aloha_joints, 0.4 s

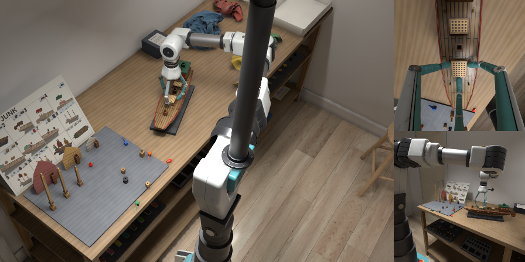R joints 68 79 -79 87 -94 79 27, 467 -495 97, 0 0 -100, -95 31 0, 47, tips 0 -32 199, 26 15 200, -24 13 199. Torso joints 406. Base. Camera -232 734 1524, 27 -59 -76, -89 -46 5
[1.194, 1.378, -1.373, 1.525, -1.642, 1.376, 0.463, 0.27, 0.000, -0.032, 0.199, 0.026, 0.015, 0.200, -0.024, 0.013, 0.199, 0.406, 0.000, 0.000, 0.000]

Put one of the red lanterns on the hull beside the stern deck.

[1.209, 1.378, -1.390, 1.528, -1.639, 1.374, 0.467, 0.29, 0.000, -0.032, 0.199, 0.028, 0.016, 0.200, -0.027, 0.015, 0.199, 0.407, 0.000, 0.000, 0.000]
